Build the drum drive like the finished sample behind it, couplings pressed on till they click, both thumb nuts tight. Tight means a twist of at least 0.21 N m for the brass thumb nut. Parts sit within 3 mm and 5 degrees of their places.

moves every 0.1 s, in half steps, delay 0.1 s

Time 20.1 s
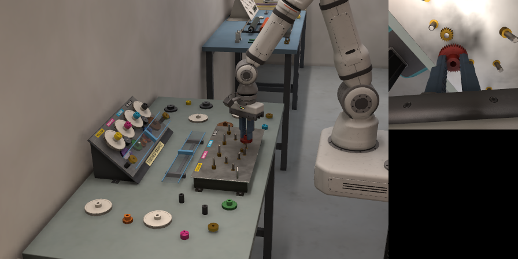C524 R541684643500600500426500567017e598552639

R498500501
R498502501
R501504502
R501508502
R501510502
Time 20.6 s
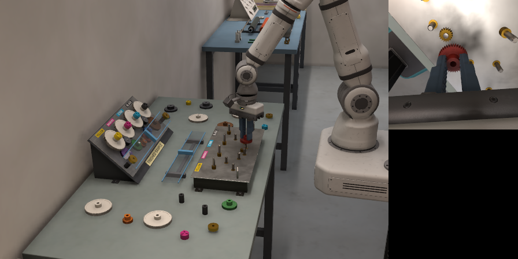C524 R540685643500600500426500567017e597552639

R500512500
R500512500
R500510500
R500510500
R500512500
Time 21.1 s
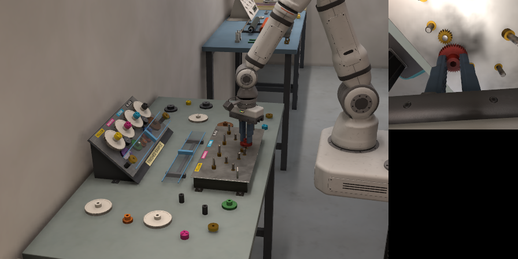C524 R540689643500600500426500567017e594553639

R500512500
R500512500
R500510500
R500506500
R500502500
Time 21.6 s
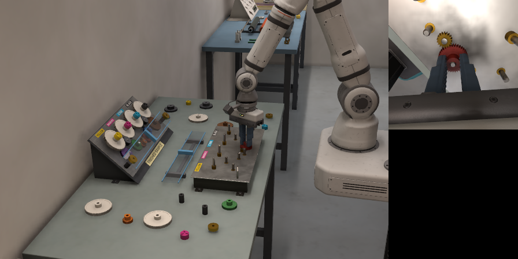C524 R540691643500600500426500567017e591554640

hold
hold
R500502500500500500510
R500502500500500500508
hold
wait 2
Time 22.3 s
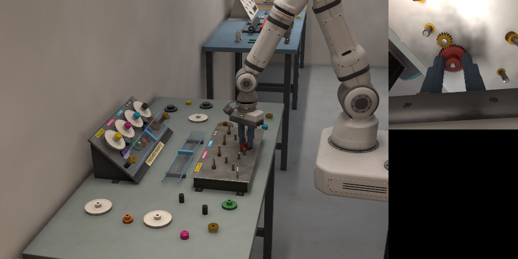C524 R540692643500600500426500567025e591554640

hold
R500492500
R500478500
R492464491500498500505
R470454470
R445456448498496501500
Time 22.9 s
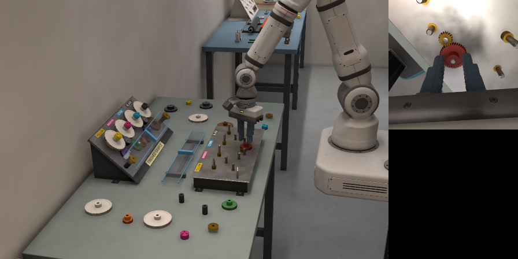C524 R538685641500600500425500566030e595553638

R428468430497494502500
R421482423497494502500
R417492421495496503500
R416496420495496503500
R417498421496494505500
